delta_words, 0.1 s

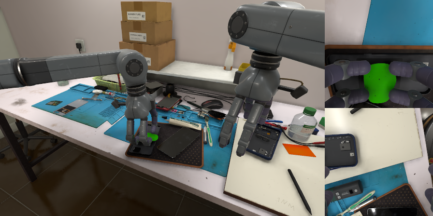R 230 292 392, 0 100 -1, -66 -1 -75, 151, tips 22 -87 176, 22 88 176, -22 87 176, -22 -88 176. L -55 408 491, 12 99 -2, 21 0 98, 24, tips 22 22 155, 22 -21 155, -22 -23 156, -22 24 156. Camera 422, 0 50 87, 100 -1 0

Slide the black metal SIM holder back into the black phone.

R right 34 up 18 away 7 tipaway 1 ccw 1 close 1t500500500i500499500m500500500r500501500 L left 7 down 5 away 2 tipaway 0 close 15t500499498i500503499m500506497r500493498
